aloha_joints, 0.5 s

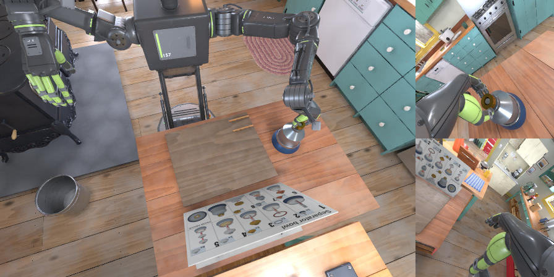R joints 8 121 30 111 -66 79 -146, 369 -326 382, 0 0 -100, 100 0 0, 96, tips 15 -12 123, 21 106 124, 4 106 125, -13 107 122, -28 104 102. L joints 114 50 -115 84 76 -108 125, 507 426 163, 0 0 -100, 15 -99 0, 32, tips 16 -23 124, 23 -70 125, 6 -69 124, -10 -40 65, -21 -39 59. Torso joints 400. Base. Camera 825 -18 827, -43 10 -90, 19 98 1
[1.982, 0.874, -2.003, 1.461, 1.328, -1.887, 2.179, 0.33, 0.016, -0.023, 0.124, 0.023, -0.070, 0.125, 0.006, -0.069, 0.124, -0.010, -0.040, 0.065, -0.021, -0.039, 0.059, 0.137, 2.103, 0.530, 1.940, -1.150, 1.372, -2.545, 1.00, 0.015, -0.012, 0.123, 0.021, 0.106, 0.124, 0.004, 0.106, 0.125, -0.013, 0.107, 0.122, -0.028, 0.104, 0.102, 0.400, 0.000, 0.000, 0.000]

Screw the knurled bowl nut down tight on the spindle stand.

[2.075, 1.230, -1.993, 1.808, 1.145, -1.338, 1.226, 0.15, 0.018, -0.052, 0.115, 0.022, -0.055, 0.121, 0.006, -0.056, 0.120, -0.010, -0.040, 0.059, -0.020, -0.039, 0.054, 0.134, 2.104, 0.529, 1.938, -1.150, 1.370, -2.547, 1.00, 0.015, -0.012, 0.123, 0.021, 0.106, 0.124, 0.004, 0.106, 0.125, -0.013, 0.107, 0.122, -0.028, 0.104, 0.102, 0.399, 0.000, 0.000, 0.000]
